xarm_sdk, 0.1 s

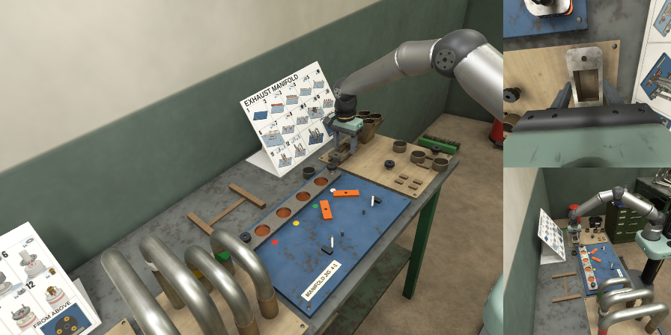R 682 -143 27, 0 0 -100, 100 1 0, 58. Base. Camera 133 662 675, 67 -47 -58, -66 -74 -16
arm.set_servo_cartesian([681.9, -143.2, 26.6, 180.0, -0.2, 90.7])
arm.set_gripper_position(445)
base.move(0.0, 0.0, 0.0)

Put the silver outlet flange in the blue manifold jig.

arm.set_servo_cartesian([681.9, -143.2, 38.6, 179.9, -0.2, 90.7])
arm.set_gripper_position(364)
base.move(0.0, 0.1, 0.0)
